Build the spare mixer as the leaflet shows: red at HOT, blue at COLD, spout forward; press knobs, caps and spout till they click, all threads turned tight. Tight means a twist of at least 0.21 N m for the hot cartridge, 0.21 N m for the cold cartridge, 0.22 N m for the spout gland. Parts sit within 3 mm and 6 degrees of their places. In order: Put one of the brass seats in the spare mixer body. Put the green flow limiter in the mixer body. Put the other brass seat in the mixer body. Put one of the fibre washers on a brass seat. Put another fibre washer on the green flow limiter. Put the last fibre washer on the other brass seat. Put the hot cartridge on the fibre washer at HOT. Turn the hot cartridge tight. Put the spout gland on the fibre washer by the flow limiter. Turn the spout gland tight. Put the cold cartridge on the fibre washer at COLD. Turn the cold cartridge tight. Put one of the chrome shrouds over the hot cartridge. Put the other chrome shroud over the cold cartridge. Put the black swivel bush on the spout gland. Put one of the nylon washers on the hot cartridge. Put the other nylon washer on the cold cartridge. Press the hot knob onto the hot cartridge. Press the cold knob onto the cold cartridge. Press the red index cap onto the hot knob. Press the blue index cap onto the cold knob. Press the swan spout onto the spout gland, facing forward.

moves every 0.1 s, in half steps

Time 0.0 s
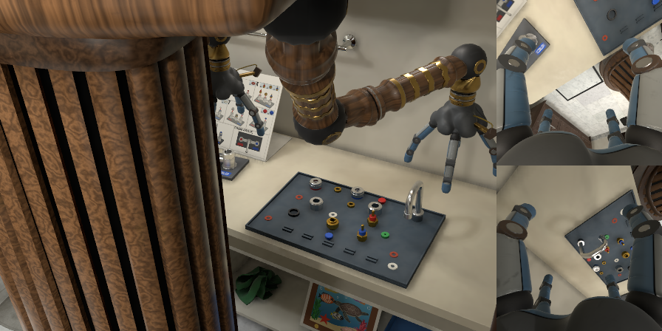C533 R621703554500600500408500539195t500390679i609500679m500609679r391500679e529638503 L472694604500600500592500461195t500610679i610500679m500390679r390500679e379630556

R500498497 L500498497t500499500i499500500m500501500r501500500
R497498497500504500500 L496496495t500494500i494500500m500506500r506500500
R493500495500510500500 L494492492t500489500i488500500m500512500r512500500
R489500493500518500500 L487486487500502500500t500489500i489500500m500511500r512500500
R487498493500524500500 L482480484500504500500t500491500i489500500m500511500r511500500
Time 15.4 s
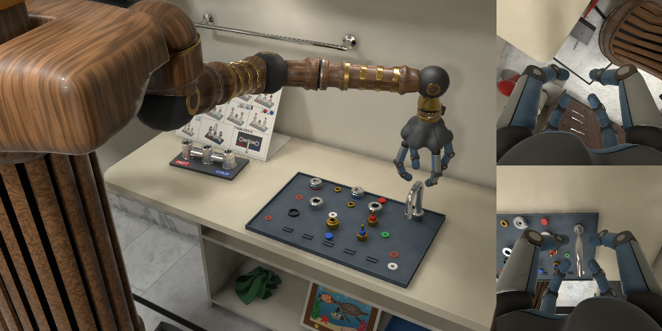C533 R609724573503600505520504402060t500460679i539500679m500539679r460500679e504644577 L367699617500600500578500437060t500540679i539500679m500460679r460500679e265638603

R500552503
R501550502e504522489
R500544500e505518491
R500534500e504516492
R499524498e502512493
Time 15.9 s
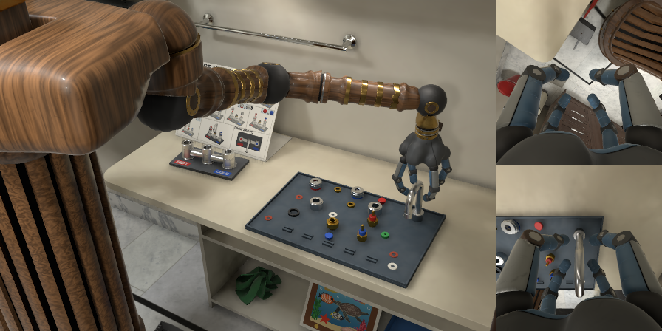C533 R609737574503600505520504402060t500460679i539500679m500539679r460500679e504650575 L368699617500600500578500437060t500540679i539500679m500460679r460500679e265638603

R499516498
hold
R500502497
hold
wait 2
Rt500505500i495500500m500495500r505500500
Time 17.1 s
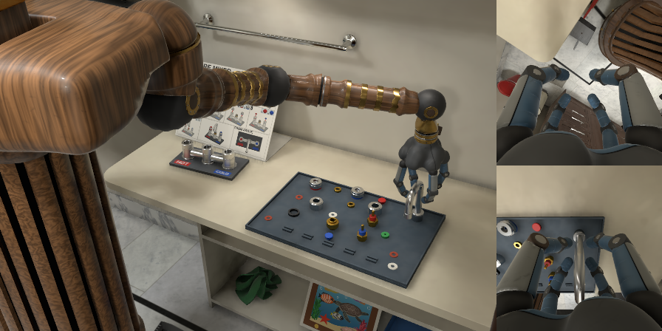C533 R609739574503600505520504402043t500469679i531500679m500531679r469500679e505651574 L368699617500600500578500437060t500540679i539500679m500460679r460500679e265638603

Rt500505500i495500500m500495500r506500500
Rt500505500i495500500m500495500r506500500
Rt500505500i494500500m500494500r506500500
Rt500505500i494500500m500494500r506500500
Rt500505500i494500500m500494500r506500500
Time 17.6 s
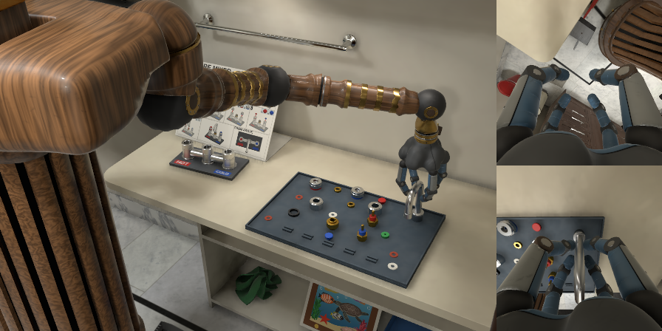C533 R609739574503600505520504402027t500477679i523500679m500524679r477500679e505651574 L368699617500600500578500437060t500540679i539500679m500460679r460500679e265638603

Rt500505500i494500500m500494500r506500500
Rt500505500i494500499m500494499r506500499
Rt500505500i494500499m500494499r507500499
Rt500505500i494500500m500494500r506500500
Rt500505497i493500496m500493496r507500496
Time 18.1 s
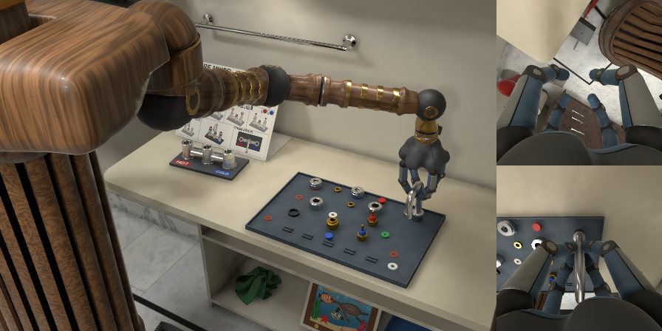C533 R609739574503600505520504402016t500483680i518500680m500518680r483500681e504650574 L367699617500600500578500437060t500540679i539500679m500460679r460500679e265638603

Rt500513491i479500487m500480487r521500486
Rt500522485i468500477m500468477r532500476
R502498499498500501500t500524484i466500474m500466475r535500474
R503498503496500501500t500523485i466500475m500467476r534500475
R504498505494500502500
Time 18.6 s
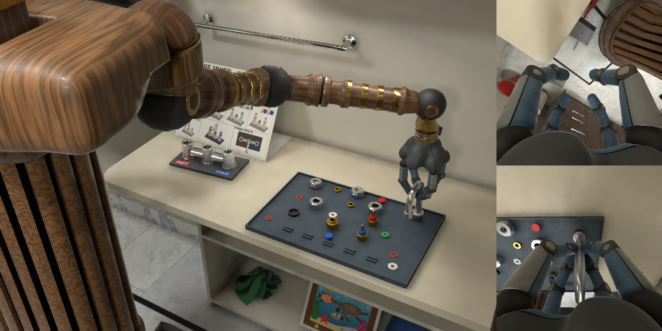C533 R609739574502600503520502402012t500484678i516500678m500516678r484500678e505651574 L368699617500600500578500437060t500540679i539500679m500460679r460500679e265638603

R504496505494500505500
R504496502495492504500t500522485
R503496500498478501500
R500498500500460500500
R499498498502444499500e500508497
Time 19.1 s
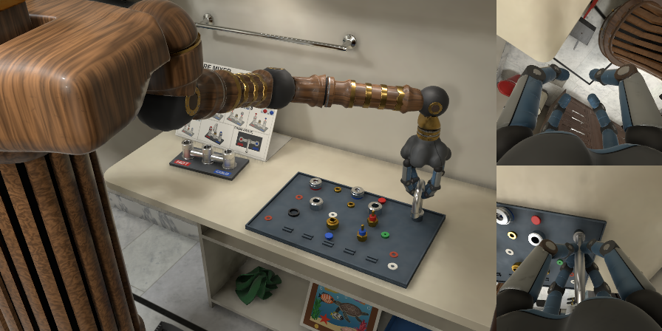C533 R610739575500600500542500409012t500484678i516500678m500516678r484500678e507651572 L368699617500600500578500437060t500540679i539500679m500460679r460500679e265638603

R499498498502434499500
R500496500500430500500
R500498500500436500500
R499498498500450500500e502506496
R499498498500464500500
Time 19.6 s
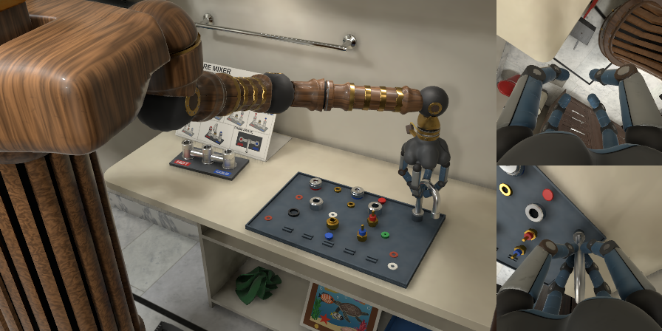C533 R610739575500600500584500445012t500484678i516500678m500516678r484500678e507654571 L368699617500600500578500437060t500540679i539500679m500460679r460500679e265638603

R499496498500476500500
R499496498500488500500
hold
R499498498
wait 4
R499496498
hold
hold
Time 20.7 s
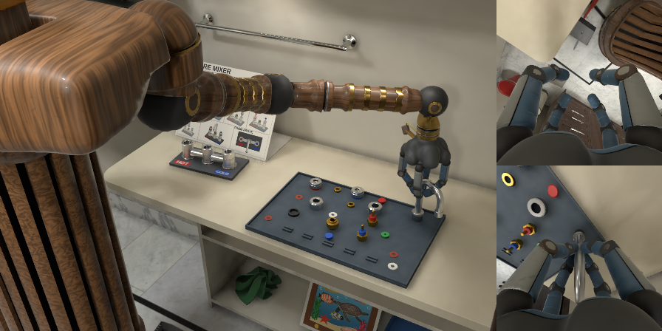C533 R610739575500600500588500452013t500484678i517500679m500517678r484500679e507655571 L368699617500600500578500437060t500540679i539500679m500460679r460500679e265638603

Rt500511493i482500489m500482489r518500489
Rt500501500i499500500m500499500r501500500
Rt500499500i501500500m500501500r499500500
Rt500499500i501500500m500501500r499500500
Rt500498499i501500499m500501499r499500499
Rt500498499i502500499m500502499r498500499
R499498498t500491500i509500499m500509499r491500499
Rt500486501i514500500m500514500r484500499
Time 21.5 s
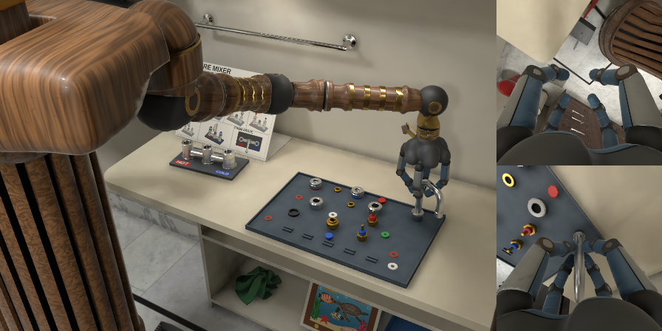C533 R610739575500600500588500452023t500479678i521500678m500521678r479500678e507655571 L368699617500600500578500437060t500540679i539500679m500460679r460500679e265638603

Rt500483501i518500501m500517501r482500500
Rt500487501i514500501m500514501r486500501
Rt500493500
hold
Rm500501500r499500500
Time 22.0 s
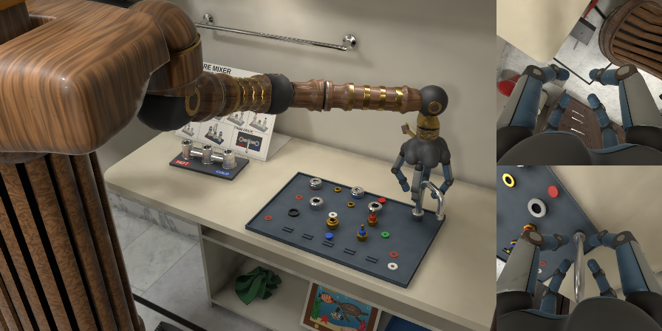C533 R610739575500600500588500452060t500461679i539500679m500540679r460500679e507655571 L368699617500600500578500437060t500540679i539500679m500460679r460500679e265638603

hold
R499488498
R499468498
R499448498
R500436497e500470513
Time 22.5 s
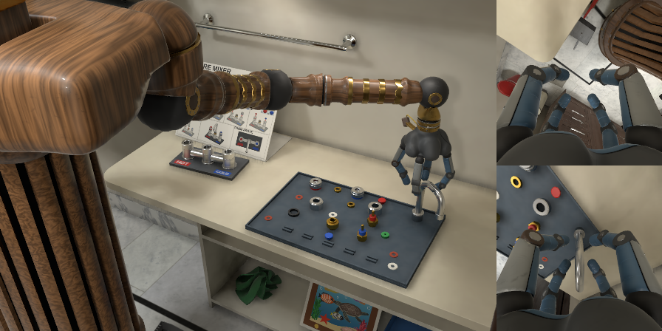C533 R610731575501600500588499452060t500460679i539500679m500540679r460500679e506653573 L368699617500600500578500437060t500540679i539500679m500460679r460500679e265638603

R500436497e503466513
R499442496
R500454497
R500468497
R500480500
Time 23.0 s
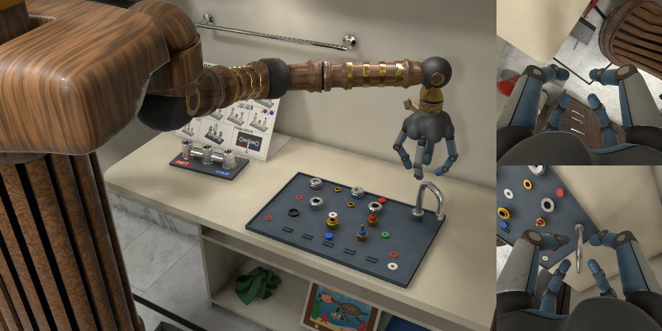C533 R610719575500600500588500452060t500460679i539500679m500540679r460500679e505646576 L368699617500600500578500437060t500540679i539500679m500460679r460500679e265638603

R500490500
R499496498
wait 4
R500500497
hold
R500500497
hold
hold
Rt500496501i506500502m500503501r495500502
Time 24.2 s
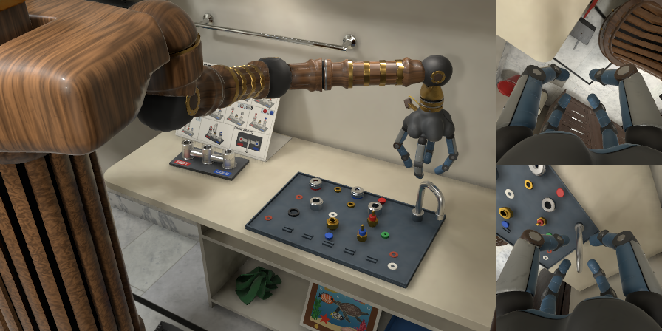C533 R610718575500600500588500452060t500460679i540500679m500540679r460500679e506646576 L368699617500600500578500437060t500540679i539500679m500460679r460500679e265638603

Rt500480506i522500505m500520505r478500505
Rt500459506i571500499m500545505r429500499
Rt500444500i583500488m500559500r417500488
Rt500451494i568500480m500549494r432500480
Rt500472494m500528494
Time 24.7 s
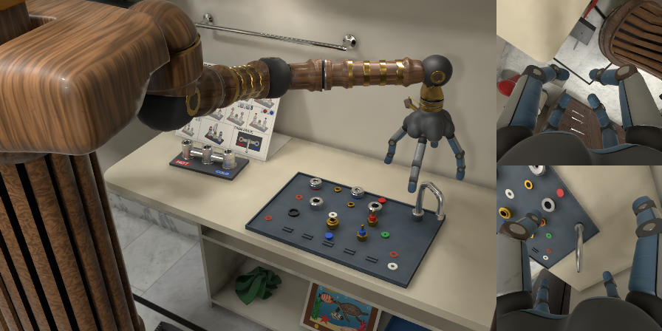C533 R610718575500600500588500452188t500396681i628500670m500603681r372500670e506646576 L368699617500600500578500437060t500540679i539500679m500460679r460500679e265638603

Rt500489497i516500490r484500489
Rt500497499i512500492r488500491
Ri509500493
Ri506500494
R494500505t500508500m500495500r496500497
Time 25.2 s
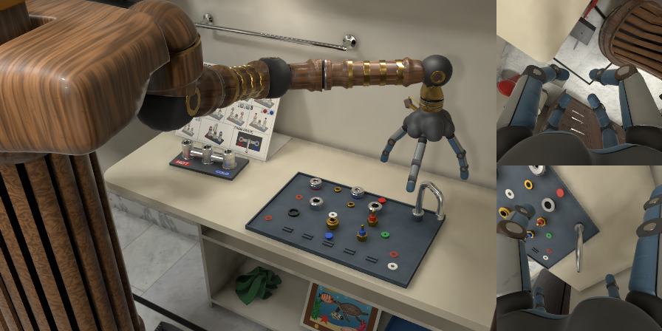C533 R610718575500600500588500452195t500390679i641500662m500609679r357500659e506646576 L368699617500600500578500437060t500540679i539500679m500460679r460500679e265638603

R483500517500506500500t500513500m500489500
R470498532500512500500t500512500m500489500
R458498547500516500500t500508500m500490500e462494520
R446504554500522500500t500506500m500490500e452494523
R434512559500524500500t500505500m500490500e442500524
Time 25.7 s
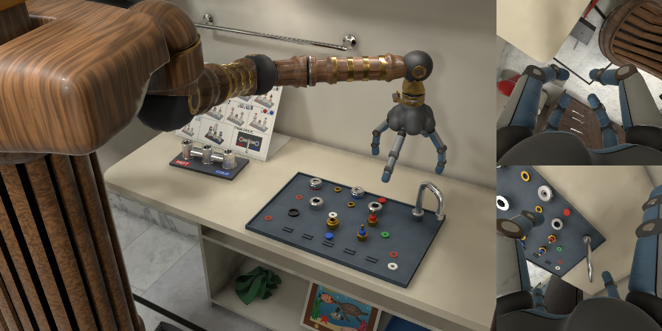C533 R599719587500600500580500440165t500407679i640500662m500591679r354500657e497645580 L367699617500600500578500437060t500540679i539500679m500460679r460500679e265638603

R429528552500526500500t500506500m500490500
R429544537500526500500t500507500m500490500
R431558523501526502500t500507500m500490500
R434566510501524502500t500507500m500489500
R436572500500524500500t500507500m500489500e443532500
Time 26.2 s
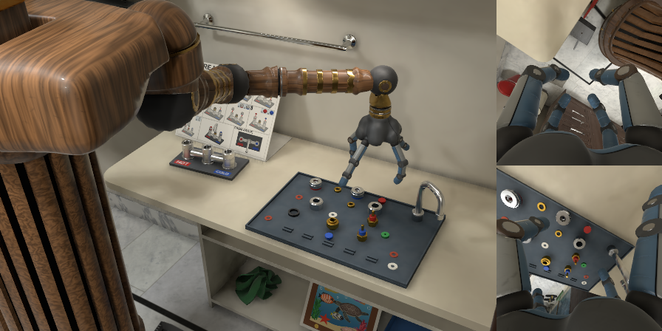C533 R580734595500600500562500422138t500418679i640500662m500575679r354500657e478652583 L367699617500600500578500437060t500540679i539500679m500460679r460500679e265638603

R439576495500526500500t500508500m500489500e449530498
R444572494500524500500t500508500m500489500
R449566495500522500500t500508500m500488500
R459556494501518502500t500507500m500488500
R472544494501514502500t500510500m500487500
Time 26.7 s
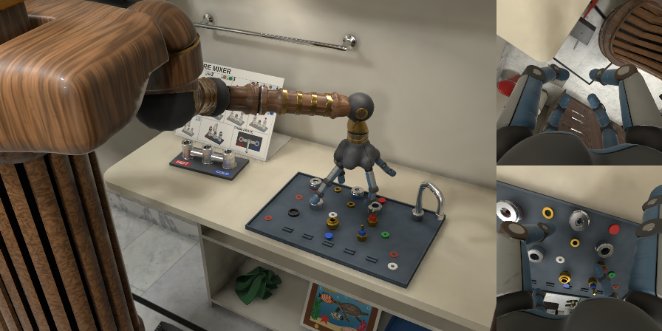C533 R566752594500600500545500411108t500430679i640500662m500558679r354500657e465660582 L367699617500600500578500437060t500540679i539500679m500460679r460500679e265638603

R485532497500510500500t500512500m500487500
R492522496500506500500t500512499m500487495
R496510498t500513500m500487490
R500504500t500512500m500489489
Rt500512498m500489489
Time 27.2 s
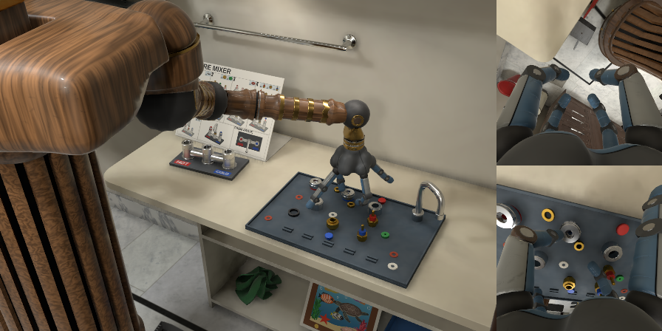C533 R564756595500600500541500409070t500448679i640500662m500537669r354500657e463662581 L367699617500600500578500437060t500540679i539500679m500460679r460500679e265638603

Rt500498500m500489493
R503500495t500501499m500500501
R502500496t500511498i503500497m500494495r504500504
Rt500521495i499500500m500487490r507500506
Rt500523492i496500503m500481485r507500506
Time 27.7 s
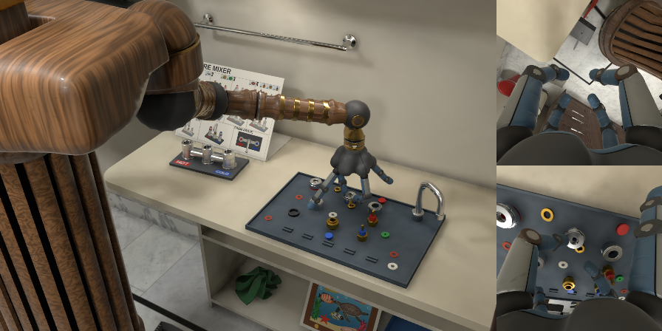C533 R564756594500600500541500409039t500464675i637500666m500523658r359500662e464662581 L367699617500600500578500437060t500540679i539500679m500460679r460500679e265638603

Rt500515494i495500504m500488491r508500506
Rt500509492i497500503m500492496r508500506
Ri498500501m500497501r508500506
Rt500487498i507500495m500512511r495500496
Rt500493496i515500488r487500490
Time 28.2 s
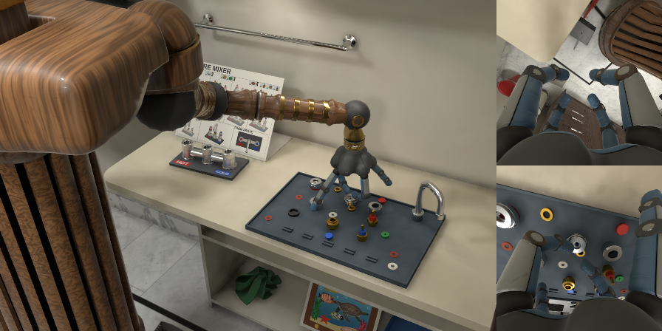C533 R564756594500600500541500409030t500469667i636500666m500519658r364500666e464662581 L367699617500600500578500437060t500540679i539500679m500460679r460500679e265638603

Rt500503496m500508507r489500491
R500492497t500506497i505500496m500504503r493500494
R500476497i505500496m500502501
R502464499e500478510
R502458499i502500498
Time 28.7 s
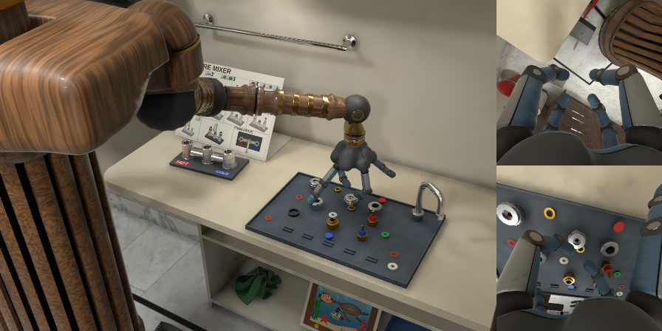C533 R564750594501600500541500409033t500474663i644500659m500526663r354500658e463660582 L367699617500600500578500437060t500540679i539500679m500460679r460500679e265638603

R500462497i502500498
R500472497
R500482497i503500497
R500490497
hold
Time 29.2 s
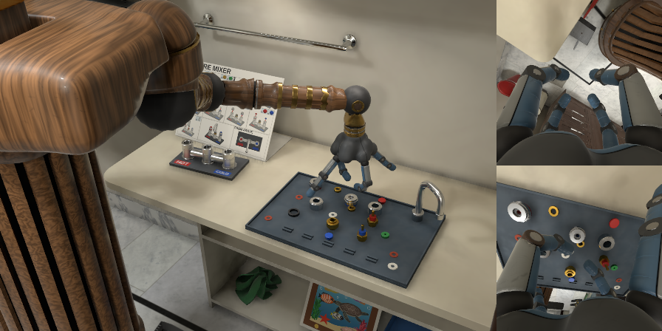C533 R564745594500600500541500409033t500474663i644500660m500526663r354500658e462657584 L367699617500600500578500437060t500540679i539500679m500460679r460500679e265638603

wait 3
Rt500498501i503500497m500502501r501500500
Rt500484511i496500503m500516511r508500506
Rt500455520i483500512m500545520r520500514
Rt500433515i473500515m500565515r529500517
Rt500441504i480500511m500561504r527500515
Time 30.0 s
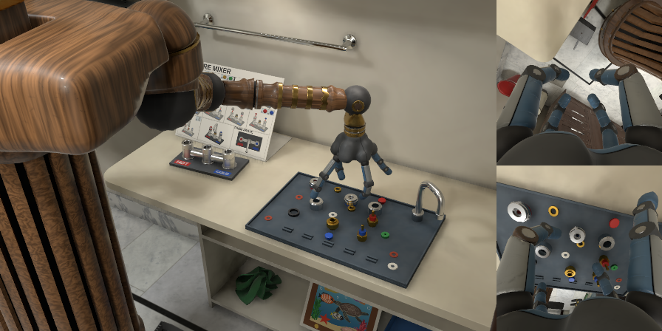C533 R564745594500600500541500409120t500429683i625500673m500568683r373500671e462657584 L367699617500600500578500437060t500540679i539500679m500460679r460500679e265638603

Rt500462496i489500504r517500508
Rt500483496i493500502m500521496
hold
hold
R501496504500494500500t500509500i494500500m500496499r505500500
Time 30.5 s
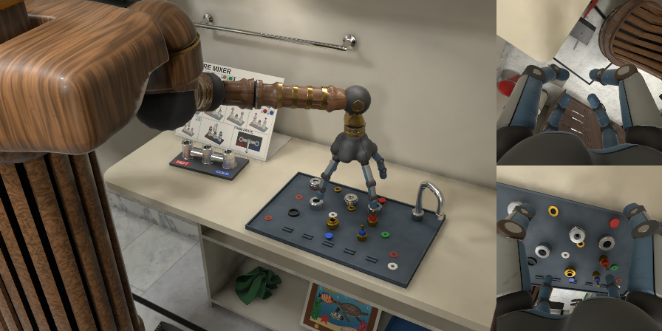C533 R564745594500600500541500409195t500390679i610500679m500609679r389500678e462657584 L367699617500600500578500437060t500540679i539500679m500460679r460500679e265638603

R502494512500488500500t500514500i489500500m500489500r511500500
R501504514500480500500i489500500m500489500r512500500
R502514512500474500500t500507500i489500500m500489500r512500500
R502520506500476500500t500504500i489500500m500489500r512500500
R500518500501484502500t500504500i489500500m500489500r512500500
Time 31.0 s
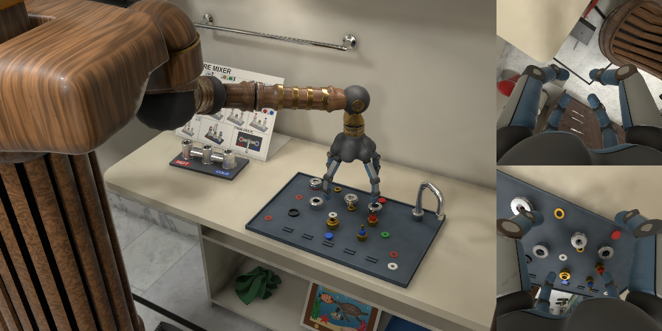C533 R565747598500600499557499418167t500406679i593500679m500593679r407500679e463659582 L367699617500600500578500437060t500540679i539500679m500460679r460500679e265638603

R500512497501490502500t500505500i489500500m500489500r512500500
R500508497502494499500t500507500i489500500m500489500r512500500
R502504499502496499500t500508500i489500500m500489500r512500500
R499500498t500508500i489500500m500489500r512500500
Rt500508500i489500500m500488500r512500500
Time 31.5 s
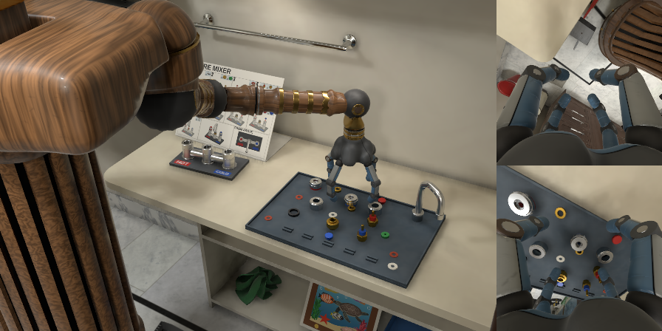C533 R564749598500600500562500422139t500417679i576500679m500576679r426500679e463661582 L367699617500600500578500437060t500540679i539500679m500460679r460500679e265638603

Rt500509500i489500500m500488500r512500500
Rt500509500i488500500m500488500r512500500
Rt500509500i488500500m500488500r512500500
Rt500511500i488500500m500488500r512500500
Rt500512500i487500500m500487500r512500500
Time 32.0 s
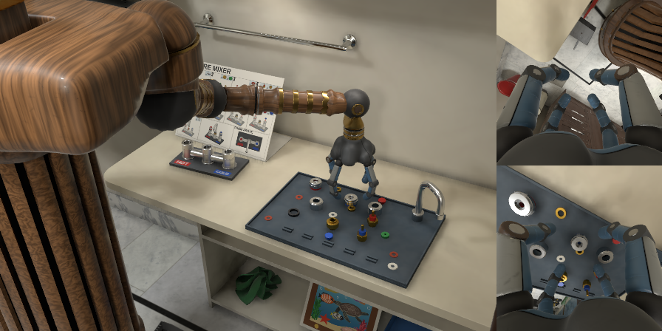C533 R564749598500600500562500421106t500432679i559500679m500557679r444500679e463661582 L367699617500600500578500437060t500540679i539500679m500460679r460500679e265638603

Rt500512500i487500500m500487500r512500500
Rt500512500i487500500m500487500r512500500
Rt500512500i487500500m500488500r511500500
Rt500513500i494500500m500494500r505500500
Rt500513500i495500500m500496500r504500500
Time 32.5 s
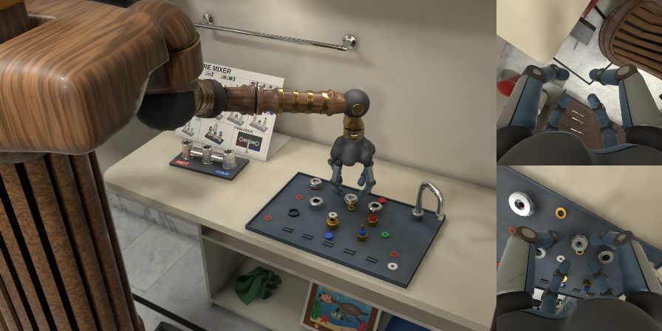C533 R564749598500600500562500421068t500452679i540500679m500540679r460500679e463661582 L367699617500600500578500437060t500540679i539500679m500460679r460500679e265638603

Rt500502499i495500499m500496499r503500499
Rt500506497i487500495m500488495r512500496
Rt500504500i499500500m500499500r501500500
R502506499t500505499i495500498m500495498r505500498
R502516499t500510497i488500495m500487495r513500495e509504498
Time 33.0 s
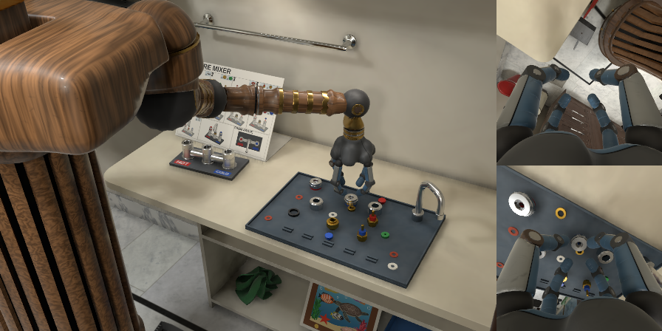C533 R564750598500600500562500421052t500461678i533500678m500533678r466500677e463661582 L367699617500600500578500437060t500540679i539500679m500460679r460500679e265638603

R502526496t500501501i504500501m500504501r496500501e510506497
R502530496r492500503
R500530497
R500526497
R500520497
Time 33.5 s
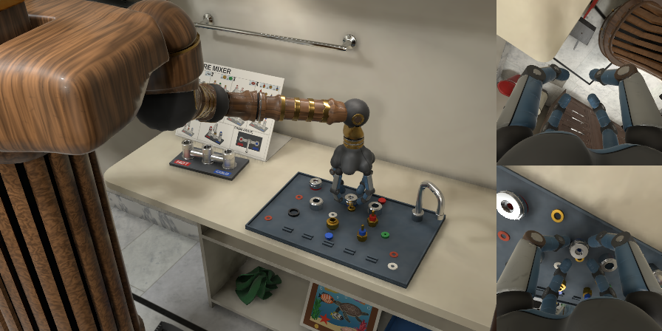C533 R565757598500600500562500421054t500463679i537500678m500537678r463500678e464664580 L367699617500600500578500437060t500540679i539500679m500460679r460500679e265638603

R502514499
R502508499
R500504497
hold
hold
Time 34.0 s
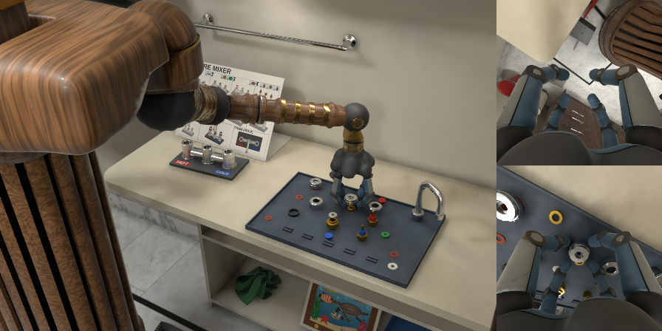C533 R564760598500600500562500421055t500463679i537500678m500537678r463500679e465665579 L367699617500600500578500437060t500540679i539500679m500460679r460500679e265638603

Rt500501500
Rt500505500i496500500m500496500r504500500
Rt500505500
Rt500505500i496500500m500496500r504500500
Rt500505500i496500500m500496500r504500500
Rt500505500i496500500m500496500r504500500
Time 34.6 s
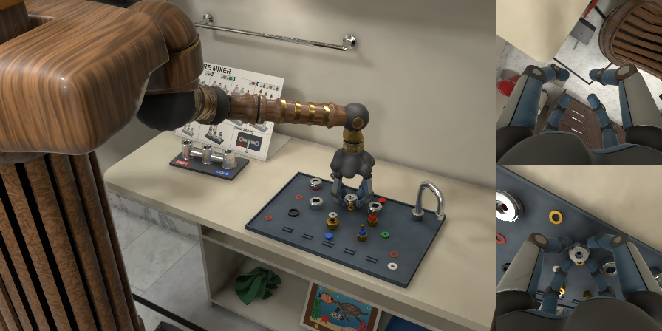C533 R564760598500600500562500421044t500469679i533500679m500533679r467500679e465665579 L367699617500600500578500437060t500540679i539500679m500460679r460500679e265638603

Rt500505500i496500500m500496500r505500500
Rt500503500i495500500m500496500r505500500
Rt500500499i495500500m500496500r505500500
Ri499500500m500501500r502500500
Rt500511495i487500493m500487493r513500493
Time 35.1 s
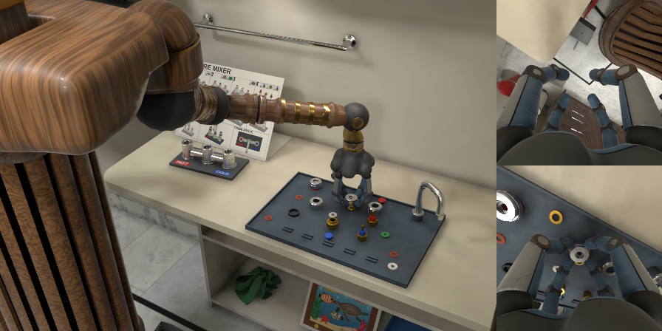C533 R564760598500600500562500421038t500472679i528500679m500529679r472500679e465665579 L367699617500600500578500437060t500540679i539500679m500460679r460500679e265638603

Rt500521490i474500485m500474485r526500485
Rt500525486i466500478m500466479r534500478
Rr533499479
hold
Ri467500480
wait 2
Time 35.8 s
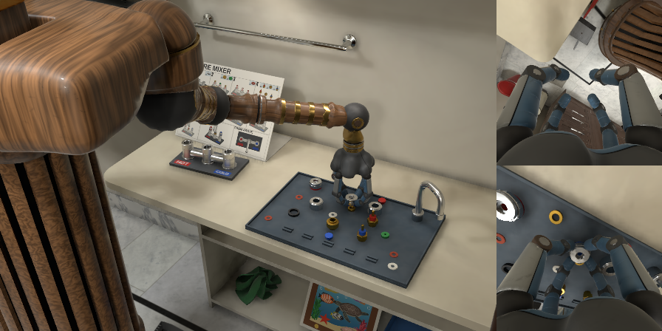C533 R564760598500600500562500421032t500475678i526500678m500527677r474501678e465665579 L367699617500600500578500437060t500540679i539500679m500460679r460500679e265638603

R500494497
R500488497
R497482497
R490478498
R478476495
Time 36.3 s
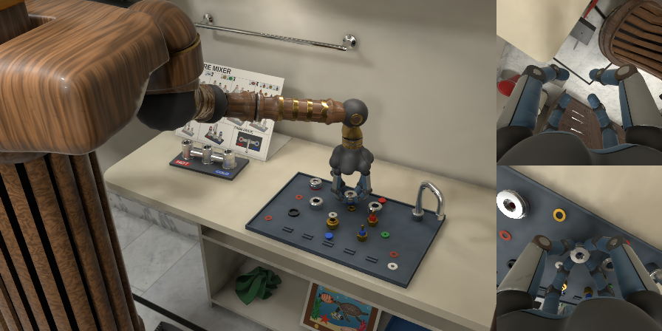C533 R563756598500600500562500421032t500475678i526500678m500527677r474501678e463664580 L367699617500600500578500437060t500540679i539500679m500460679r460500679e265638603

R462474492
R453478489e454490507
R454484491
R468496492498500501500
R488506494
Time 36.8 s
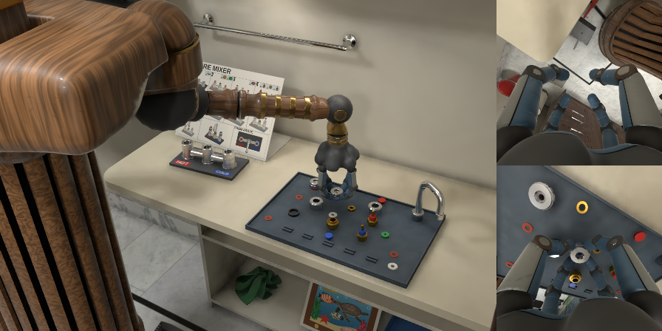C533 R552752596501600500562500421032t500475678i526500678m500527677r474501678e451662581 L367699617500600500578500437060t500540679i539500679m500460679r460500679e265638603

R499510496
R502506499
Rt500524486i468501480m499467480r532498480
hold
hold
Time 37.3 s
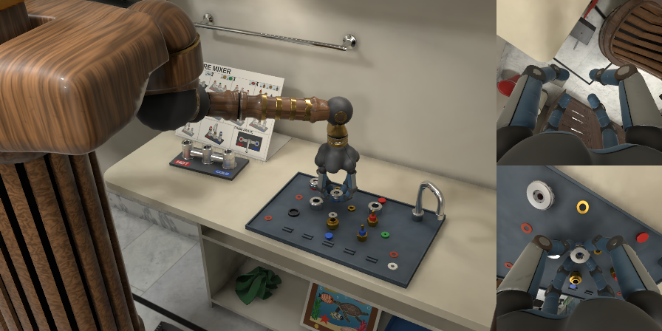C533 R552753596500600500562500421032t500476678i526501678m500527677r474501678e451663581 L367699617500600500578500437060t500540679i539500679m500460679r460500679e265638603

hold
R500500497
hold
hold
R502500496
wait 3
R502504499
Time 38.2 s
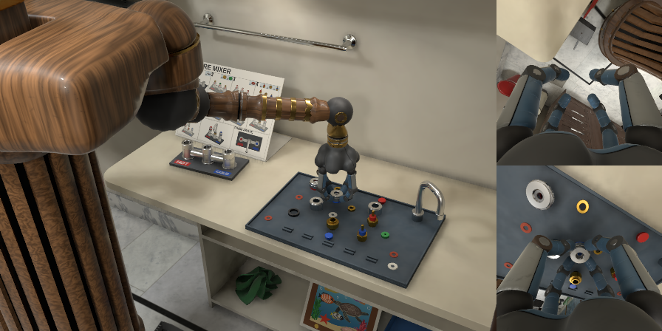C533 R553754596500600500562500421032t500476678i526501678m500527677r474501678e451663581 L367699617500600500578500437060t500540679i539500679m500460679r460500679e265638603

R502512499
R500516497
R500518497
R500516497
R500514497
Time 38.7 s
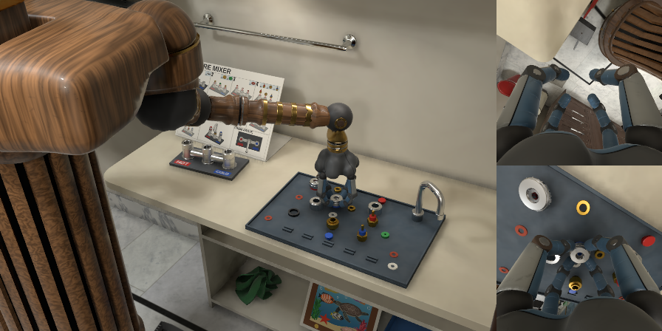C533 R552759596500600500562500421032t500476678i526501678m500527677r474501678e452665580 L367699617500600500578500437060t500540679i539500679m500460679r460500679e265638603

R502510499
R502506499
R500502497
R500500497
R500500497
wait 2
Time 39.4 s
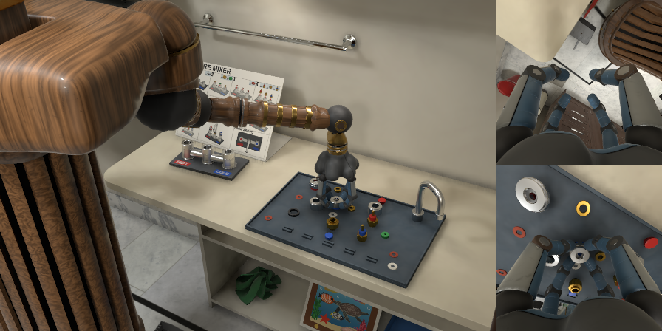C533 R553760596500600500562500421032t500476678i526501678m500528677r474501678e452666579 L367699617500600500578500437060t500540679i539500679m500460679r460500679e265638603

Rt500513494i483501492m500482492r517499492
Rt500499500i499500500m500499500r501500500
Ri501500500m500501500r499500500
Rt500499499i501500499m500501499r499500499
Rt500499499i501500499m500501499r499500499
Rt500498500i502500500m500502500r498500500
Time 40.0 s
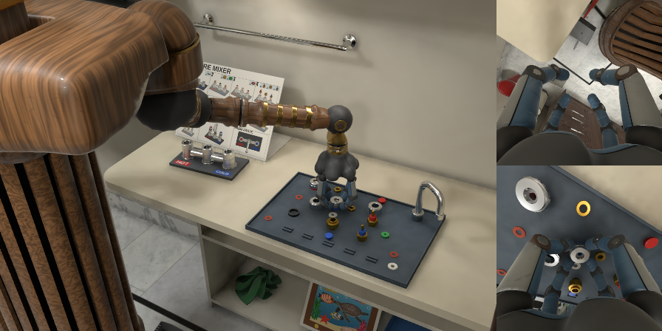C533 R552760596500600500562500421038t500473678i529501678m500530678r472501678e452666579 L367699617500600500578500437060t500540679i539500679m500460679r460500679e265638603

Rt500489500i509500500m500509500r491499500
Rt500490501i509499501m500509501r491499501
Ri506499501m500506501
Rm500501501
hold
hold
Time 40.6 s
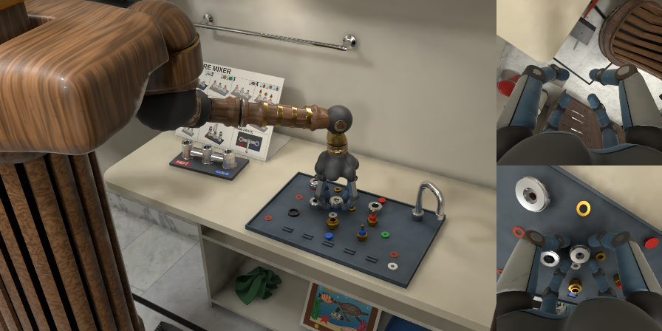C533 R552760596500600500562500421056t500463679i537500679m500538679r463500679e452666579 L367699617500600500578500437060t500540679i539500679m500460679r460500679e265638603

hold
R500480497
R500462497
R500464500
R502476499
